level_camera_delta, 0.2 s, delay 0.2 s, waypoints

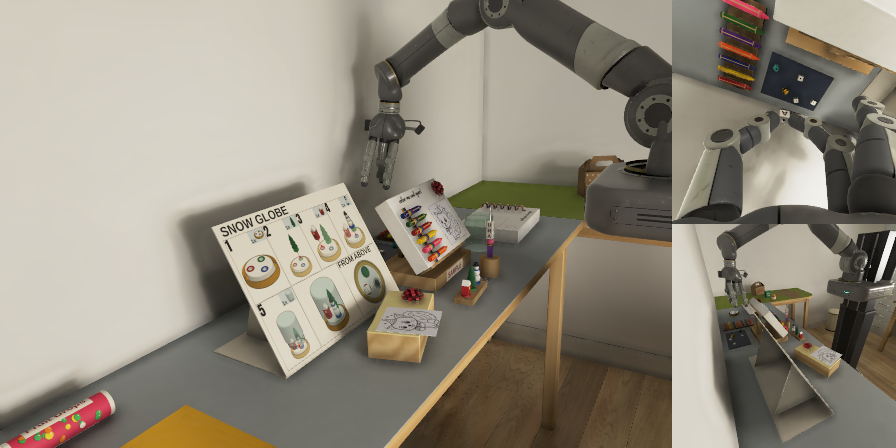R 120 283 1500, -11 99 4, -30 1 -95, 10, tips 0 -18 175, 30 97 176, 0 16 177, -30 100 175. Camera 518, -2 27 96, 100 6 0

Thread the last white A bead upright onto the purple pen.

R550450440499500499490t500507497i500500500m500488495r500500500
